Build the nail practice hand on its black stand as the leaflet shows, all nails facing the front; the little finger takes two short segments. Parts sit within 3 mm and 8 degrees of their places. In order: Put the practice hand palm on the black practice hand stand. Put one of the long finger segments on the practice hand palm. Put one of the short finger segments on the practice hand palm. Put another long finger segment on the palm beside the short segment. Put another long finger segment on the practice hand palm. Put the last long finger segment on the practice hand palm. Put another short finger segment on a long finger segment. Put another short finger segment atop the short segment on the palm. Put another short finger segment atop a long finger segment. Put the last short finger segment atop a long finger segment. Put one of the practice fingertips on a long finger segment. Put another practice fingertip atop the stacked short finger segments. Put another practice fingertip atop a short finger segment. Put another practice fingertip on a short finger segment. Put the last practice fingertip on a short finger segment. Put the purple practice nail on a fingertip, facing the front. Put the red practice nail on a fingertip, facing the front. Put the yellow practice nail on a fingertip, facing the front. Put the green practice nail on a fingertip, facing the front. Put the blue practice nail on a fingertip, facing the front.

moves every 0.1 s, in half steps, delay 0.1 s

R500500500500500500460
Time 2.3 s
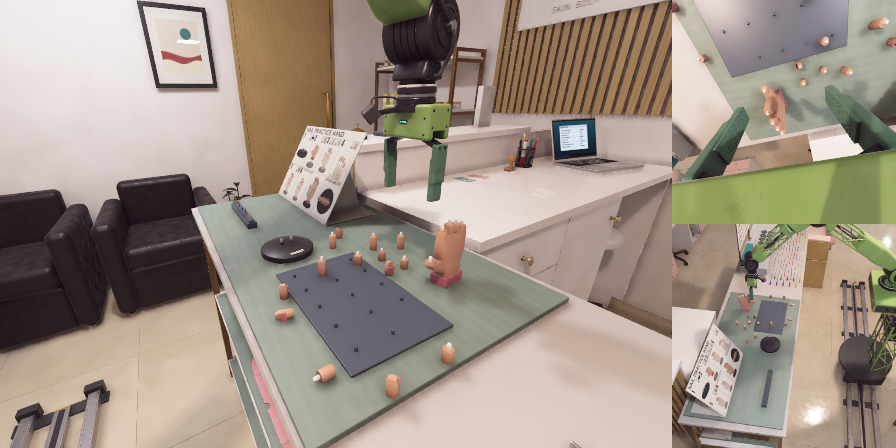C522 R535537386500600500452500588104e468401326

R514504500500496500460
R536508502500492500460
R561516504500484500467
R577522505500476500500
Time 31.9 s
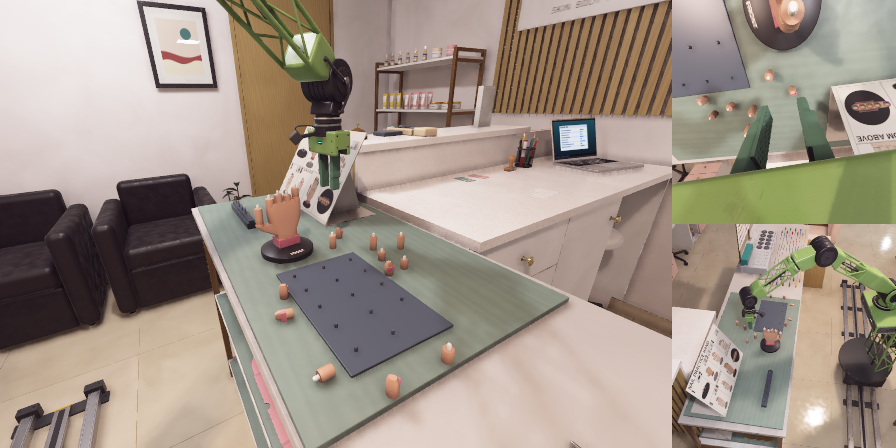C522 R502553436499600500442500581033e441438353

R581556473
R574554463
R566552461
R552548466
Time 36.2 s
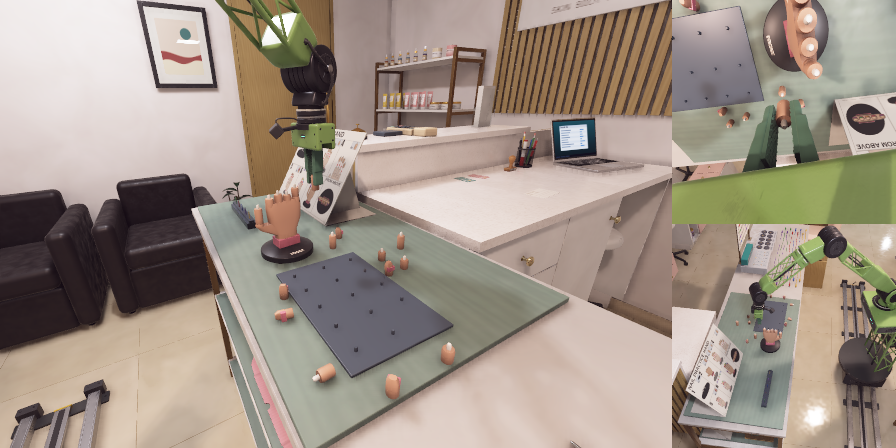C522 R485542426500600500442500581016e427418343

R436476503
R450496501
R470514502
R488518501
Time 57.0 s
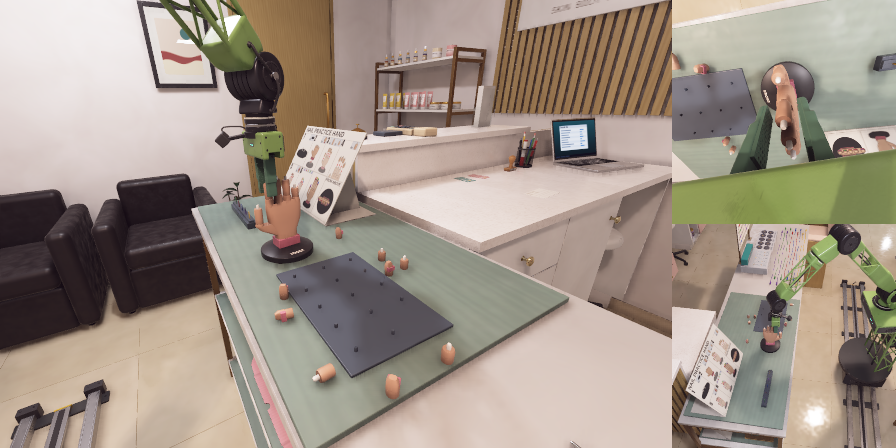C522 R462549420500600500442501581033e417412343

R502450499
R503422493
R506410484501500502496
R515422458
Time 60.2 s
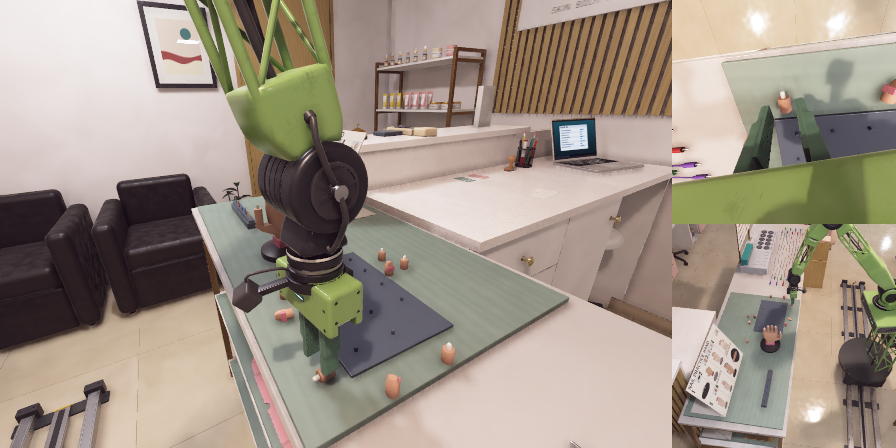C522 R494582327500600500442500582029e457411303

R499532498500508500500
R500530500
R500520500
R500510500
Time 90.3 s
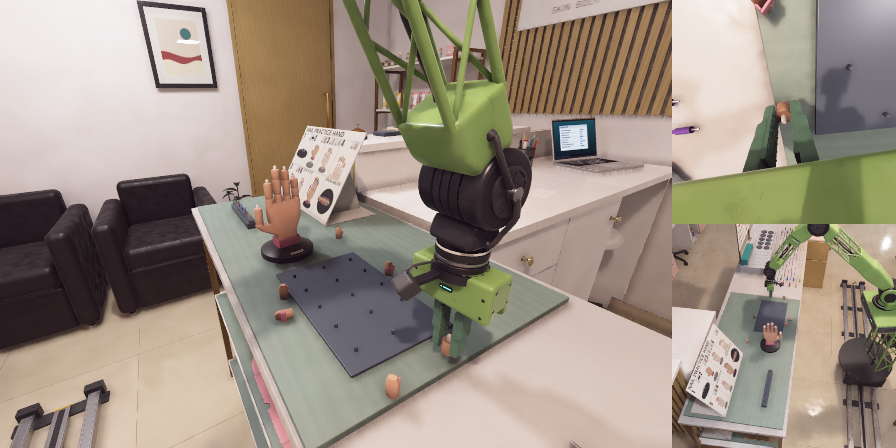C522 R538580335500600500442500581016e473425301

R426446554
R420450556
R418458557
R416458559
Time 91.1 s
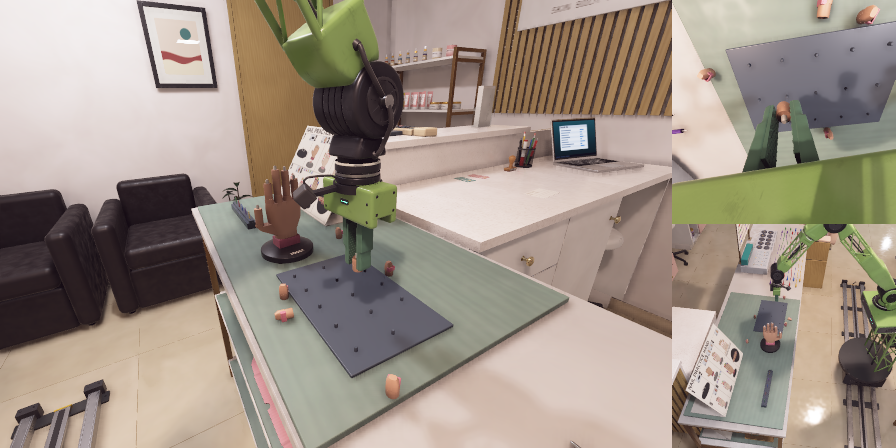C522 R504559360500600500442500581016e445407313

R427458571
R431458575
R436458579
R440458581
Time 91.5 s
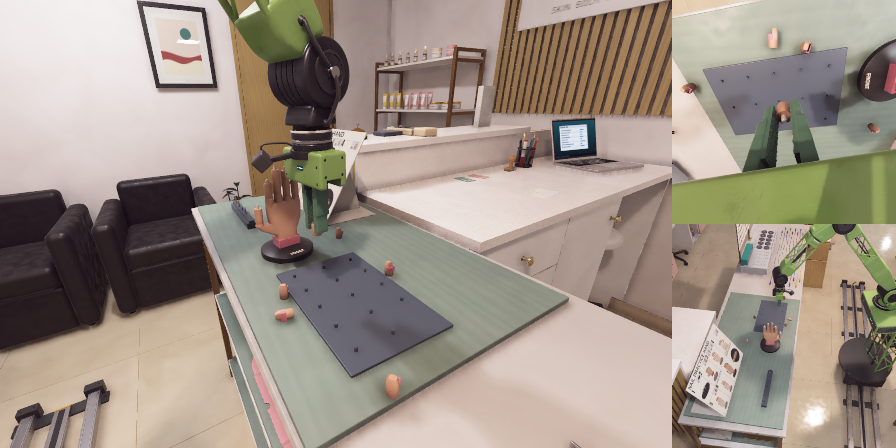C522 R491551373500600500442500581016e435403317

R444458583
R448460586
R450460589
R450458589
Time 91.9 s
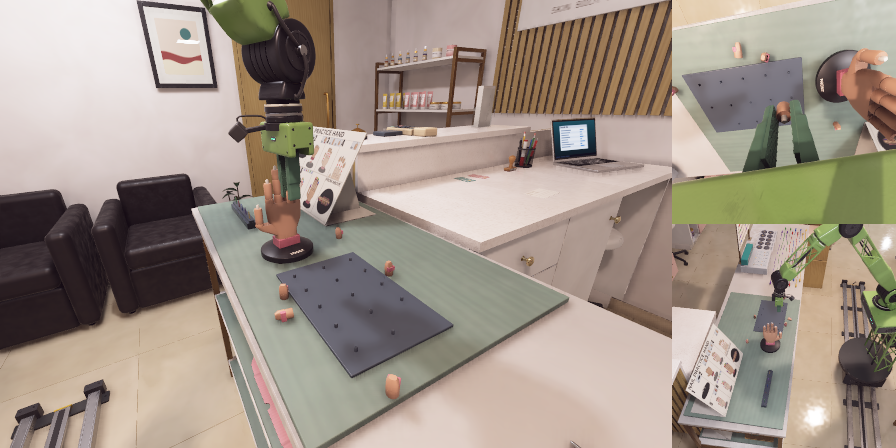C522 R477541394500600500442500581016e422402325

R450462586
R453468582
R459476570
R465486559
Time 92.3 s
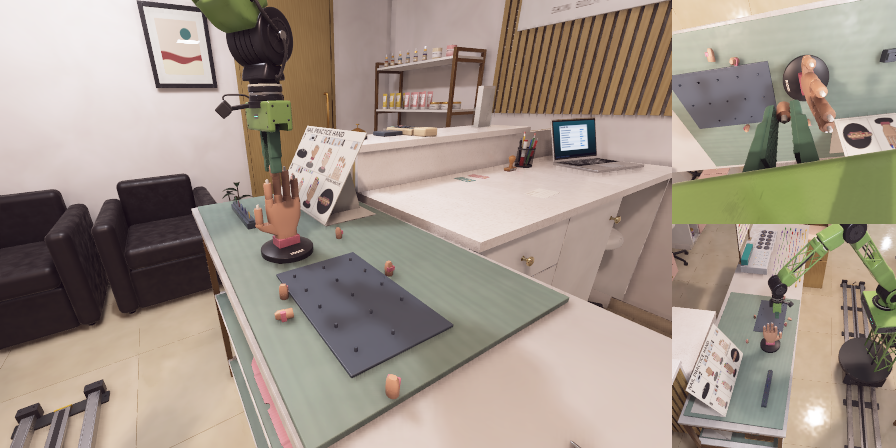C522 R466533412500600500442500581016e415404333

R477500540
R487512524
R495512511
hold
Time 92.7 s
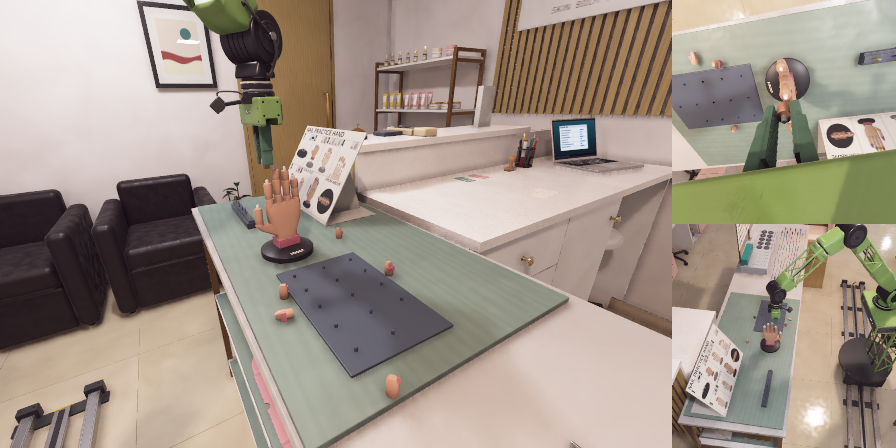C522 R462533420500600500442500581016e414406337

hold
hold
R500502497
R500506497
R500508500
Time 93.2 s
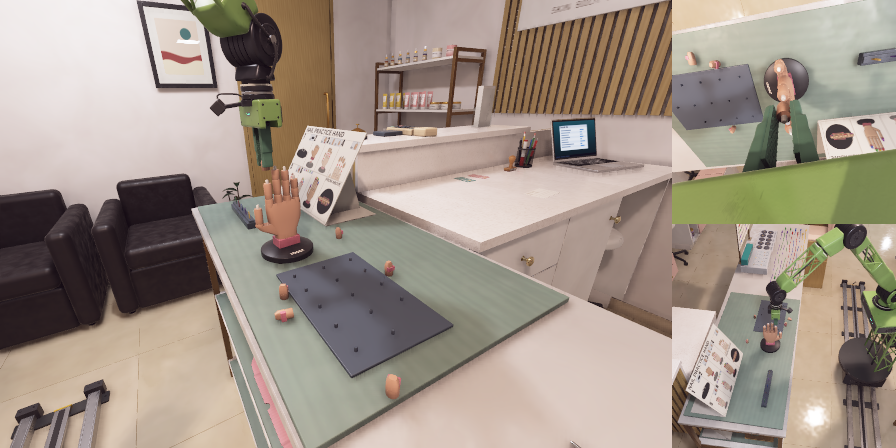C522 R462534420500600500442500581016e414406337

R500510500
R500510500
R500510500
R500510500
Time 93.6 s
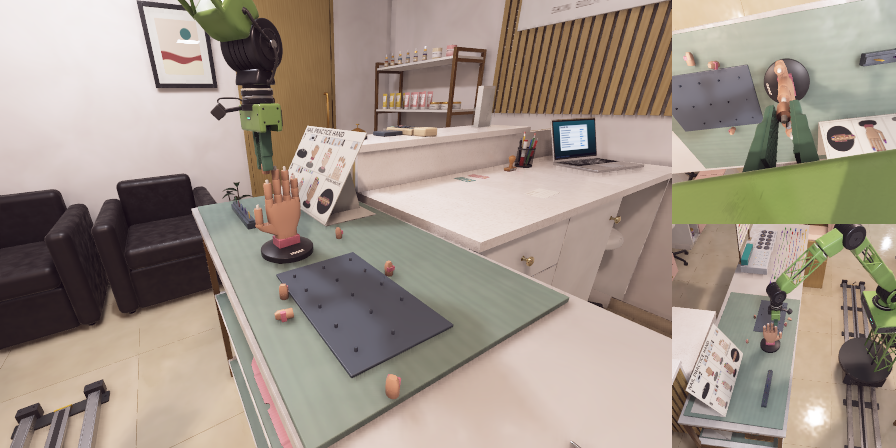C522 R462536420500600500442500581016e415407338

R500510500
R500510500
R500512500
R500510500
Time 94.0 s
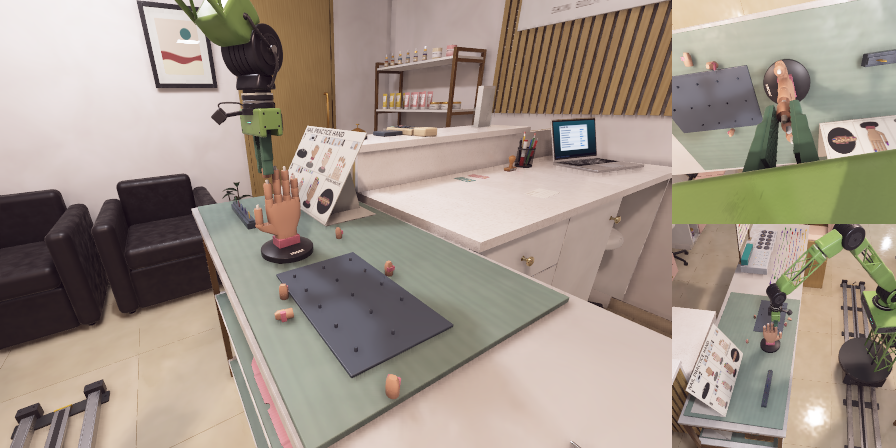C522 R462538420500600500442500581016e415408338

R500510500
R500510500
R500512500
R500508500
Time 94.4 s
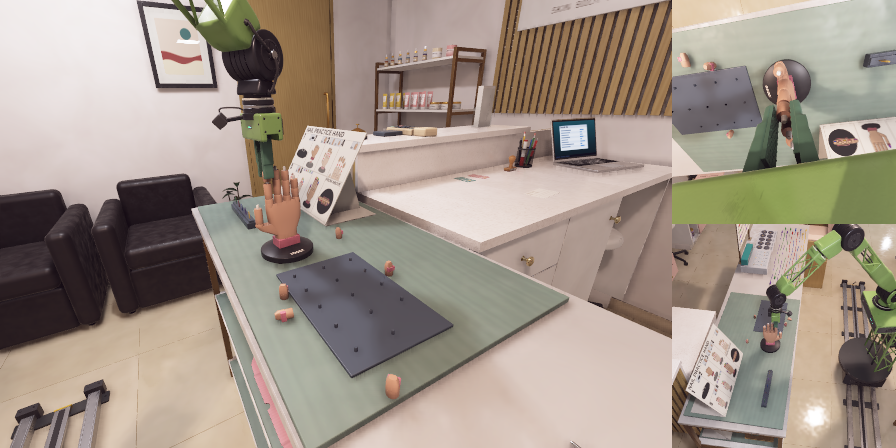C522 R462540420500600500442500581016e415408339

hold
hold
R500502500500500500516
hold
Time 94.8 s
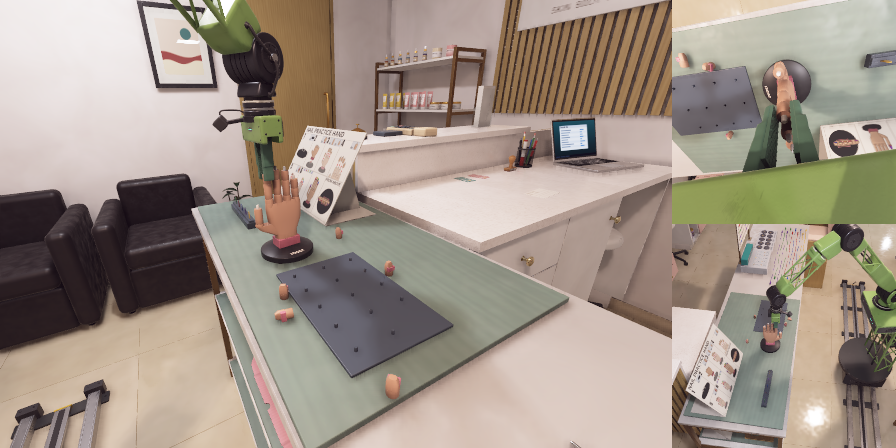C522 R462541420500600500442500581017e416409339

hold
hold
hold
hold
R500474497
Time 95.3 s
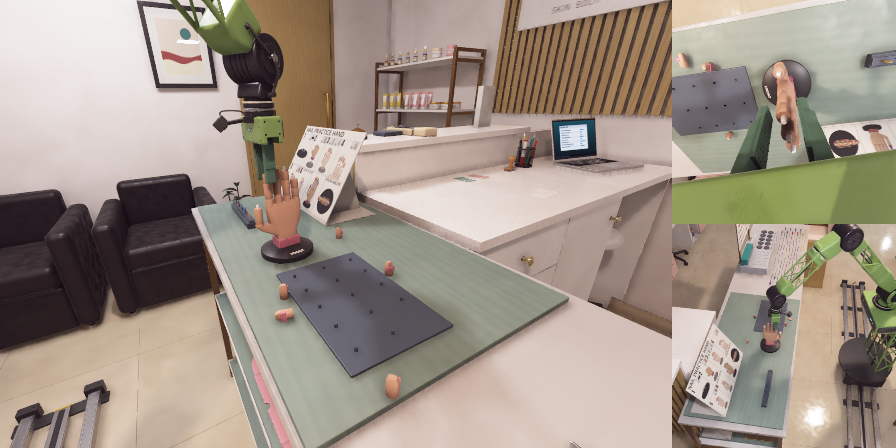C522 R462541420500600500442500581033e416409339

R504448492500502500500
R515432470500506500500
R530436449500512500500
R543466429500516500500
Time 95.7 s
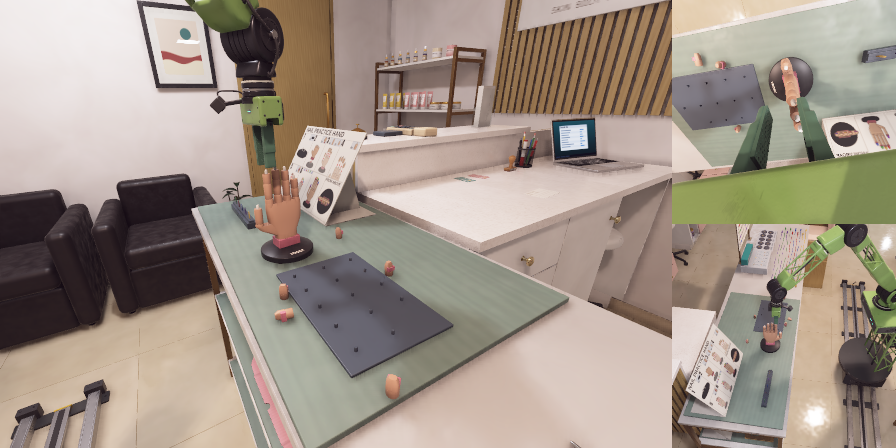C522 R464531415500600500444500583033e414404334

R548502415500518500500
R551534413500520500500
R550542411500522500500
R548544412497524500500
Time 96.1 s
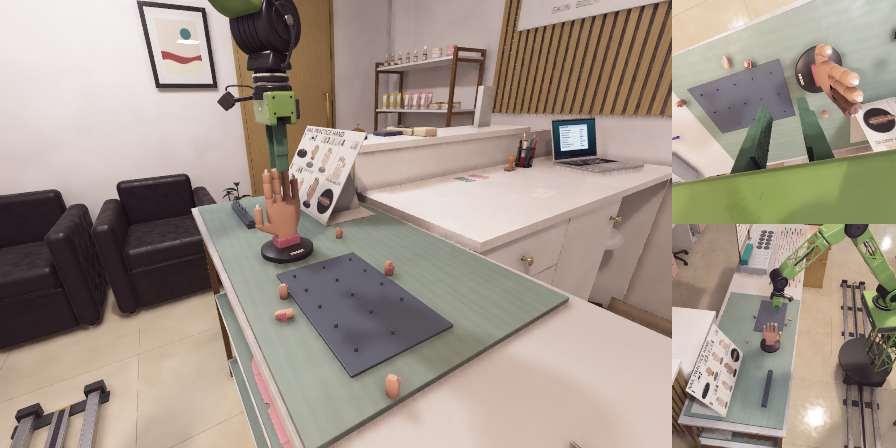C522 R476533395500600501459499591033e421399322

R550546414497526500500
R550546414500528500500
R551546413500528500500
R550546414500528500500
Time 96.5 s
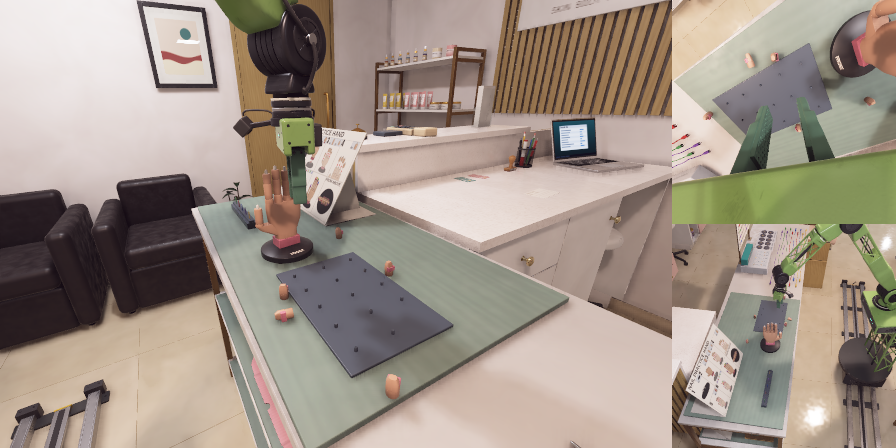C522 R486542378500600500476500597033e427399317

R550546414500528500500
R548546412499526498500
R548546412499526498500
R550546414500526500500
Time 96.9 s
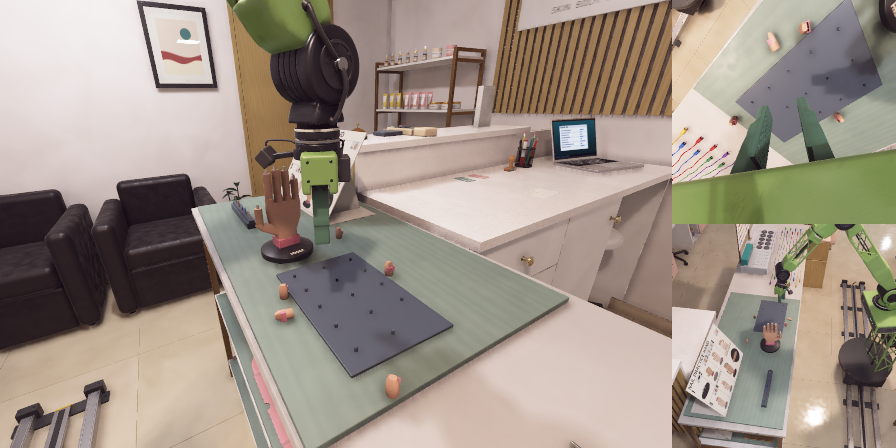C522 R497553357500600500499500600033e440402309

R551546413500526500500
R550546414499524498500
R548546415497522500500
R547548418500518500500
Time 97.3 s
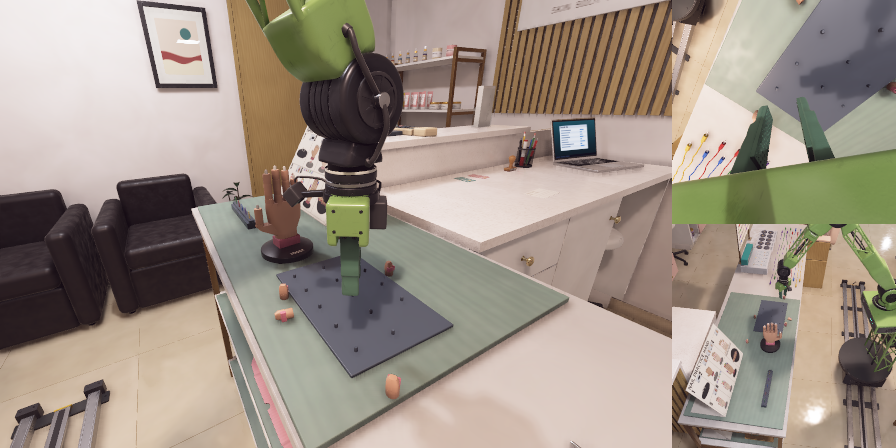C522 R508563338500600500517500599033e452406301

R545548425500516500500
R536544436500514500500
R527542452499510498500
R517536469
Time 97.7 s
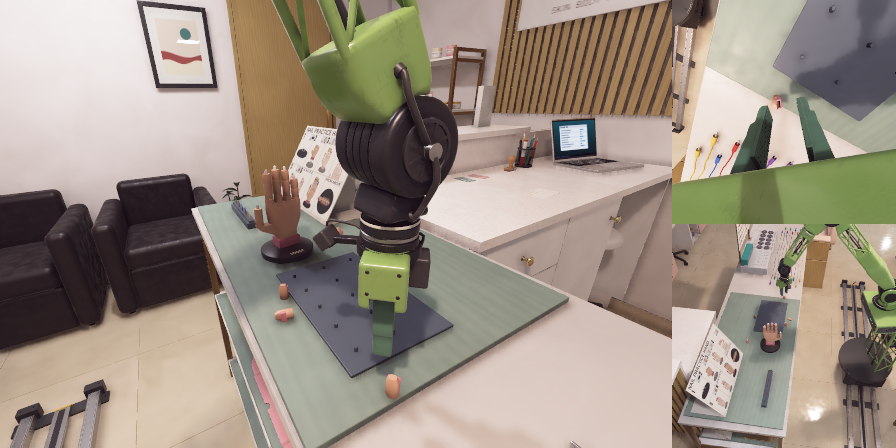C522 R516574324500600500527500596033e463412295

R509526484
R503514493500500500500
hold
R500498500
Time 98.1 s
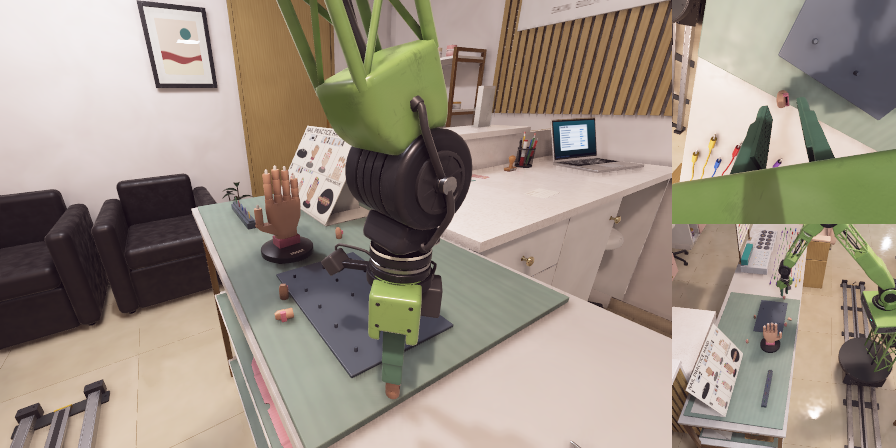C522 R517577322500600500527500596033e466414295

hold
hold
R500500500
R500506500500508500500
R499516498500520500500
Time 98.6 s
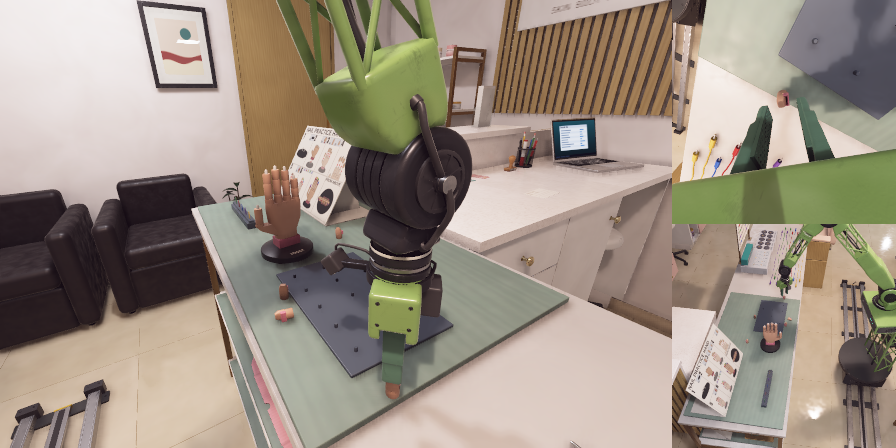C522 R517577322500600500528500596033e466414295

R500528497500522500500
R502538499500516500500
R500538500500510500500
R500530500
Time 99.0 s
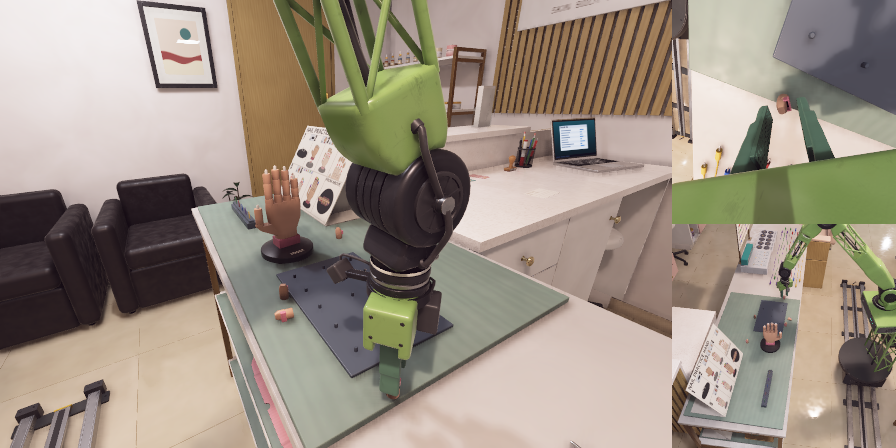C522 R517584322500600500541500591033e470419297

R500518500
hold
hold
R499498498500500500467
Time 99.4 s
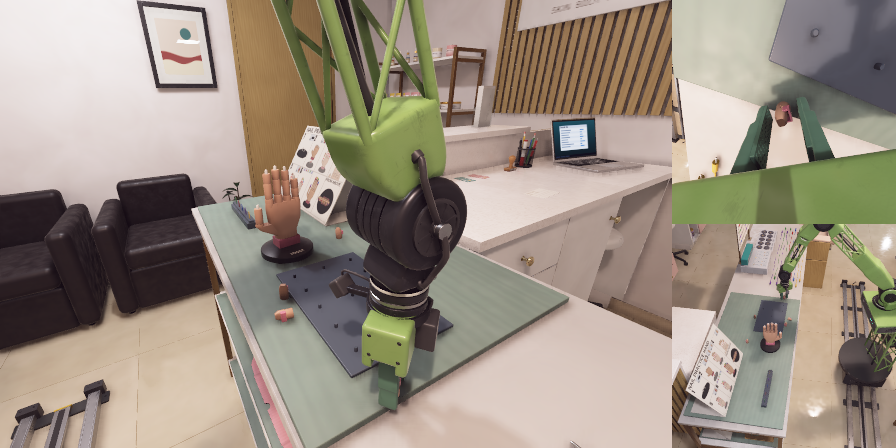C522 R517587322500600500542500591033e471421298

hold
hold
hold
hold
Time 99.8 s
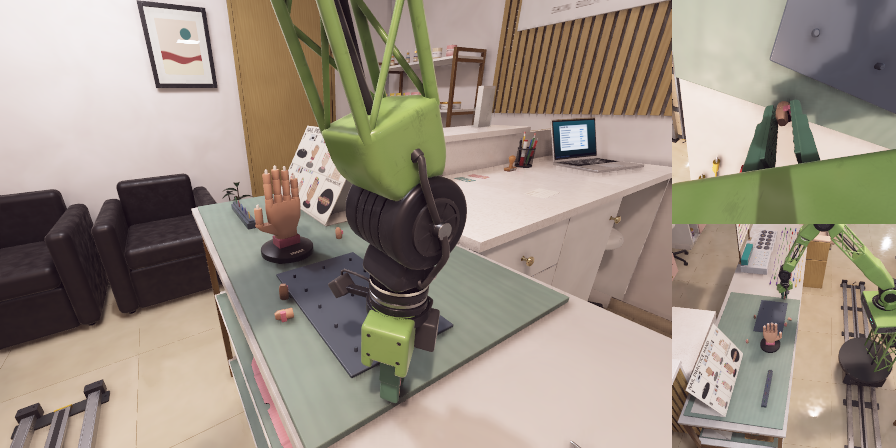C522 R517587322500600500542500591017e471420298

hold
hold
hold
R498476501500498500500
R495452506500492500500
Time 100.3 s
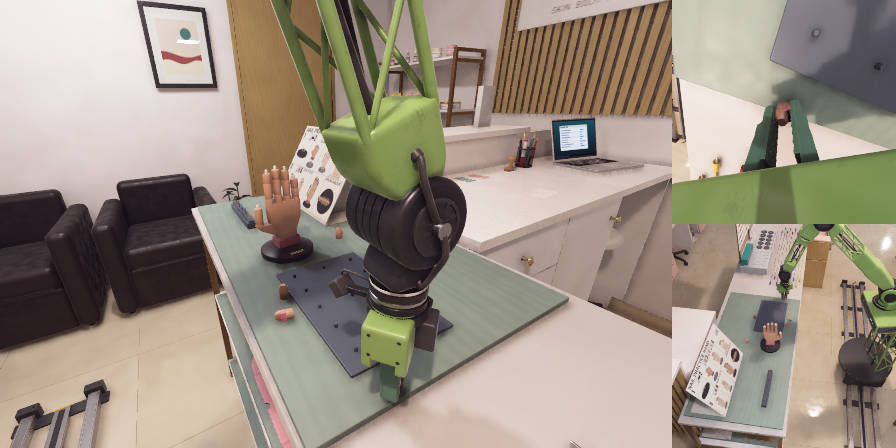C522 R517587322500600500542500591017e471420298

R473440524500468500500
R453446548500444500500
R441456559498430501500
R440464557498426501500
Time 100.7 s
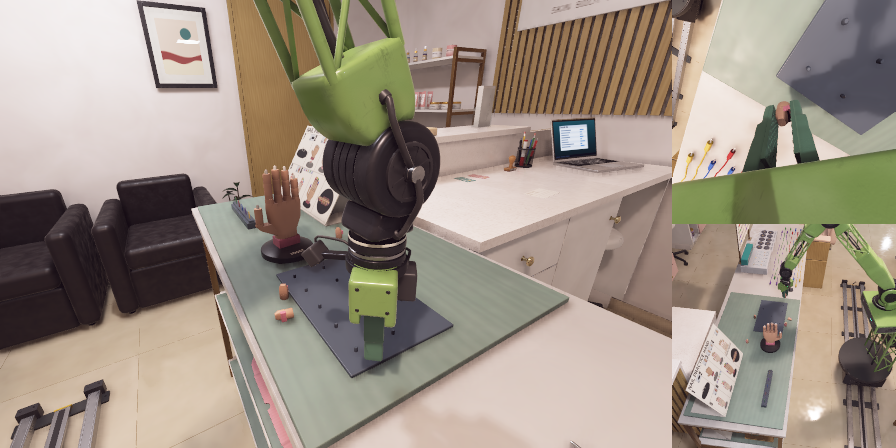C522 R508574330500600500506500600017e459411300

R443474555501424502500
R446476552501422502500
R450478547500422500500
R452480546500424500500
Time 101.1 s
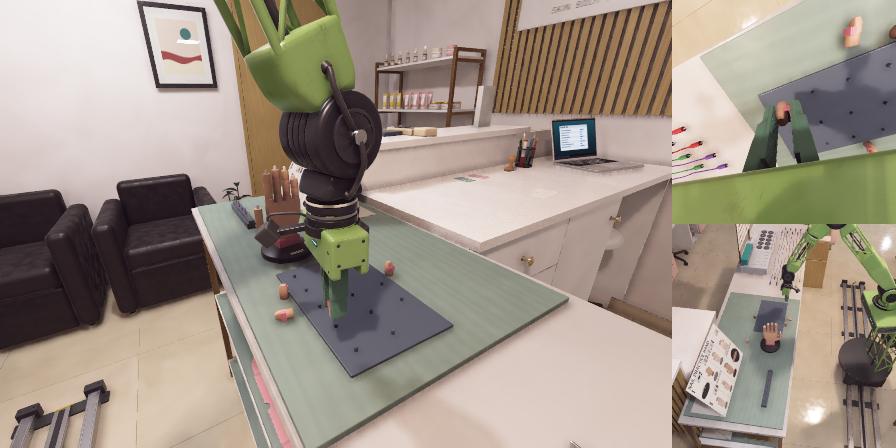C522 R498569340500600500456500590017e451407305

R453480545501424502500
R456482545501424502500
R458482544500424500500
R458480544500424500500
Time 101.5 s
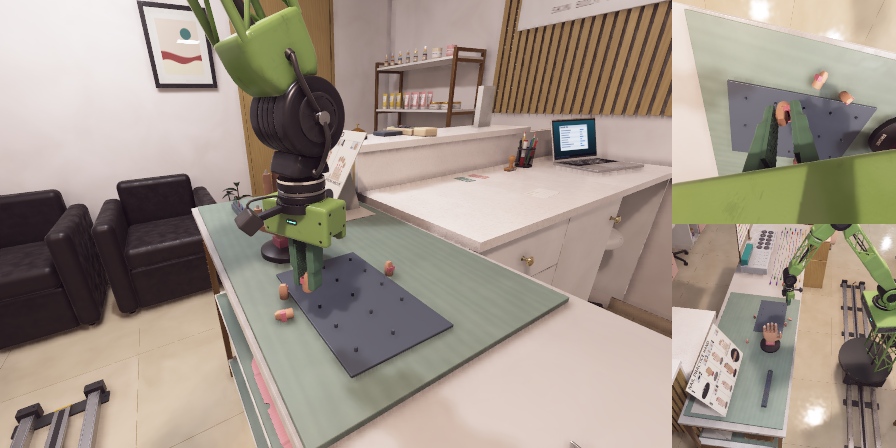C522 R487564351500600500411500545017e440403311

R462480546500424500500
R464482547500422500500
R464482547500422500500
R467482547501424502500
